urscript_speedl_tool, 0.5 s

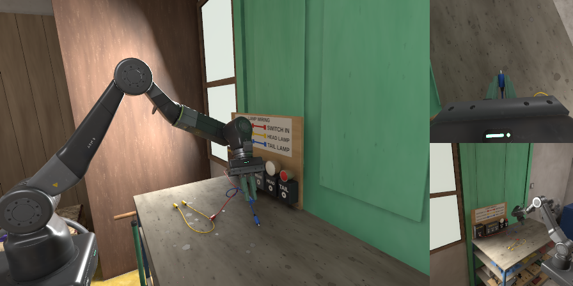R 91 314 670, 9 90 -44, -98 0 -20, 13. Base. Camera 450, -1 20 98, 100 7 0

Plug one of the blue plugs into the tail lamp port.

speedl(in_tool([0.201, -0.016, -0.016, 0.17, 0.04, -0.31]), a=5)
rq_move(255)
set_base([0.000, 0.000, 0.000])
